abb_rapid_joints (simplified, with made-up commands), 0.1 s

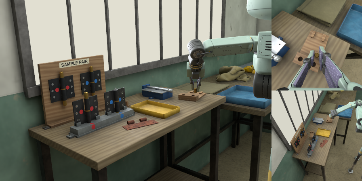R joints 66 105 -82 127 -106 96 104, 699 -91 68, 42 -38 -82, -67 -74 0, 14. Torso joints 609. Base. Camera -300 841 390, 84 -49 -24, -51 -86 -4
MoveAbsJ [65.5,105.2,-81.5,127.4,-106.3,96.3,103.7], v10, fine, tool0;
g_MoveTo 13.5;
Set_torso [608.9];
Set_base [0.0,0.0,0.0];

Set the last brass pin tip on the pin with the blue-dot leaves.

MoveAbsJ [63.0,107.1,-77.3,126.4,-101.3,97.5,100.7], v300, fine, tool0;
g_MoveTo 0.0;
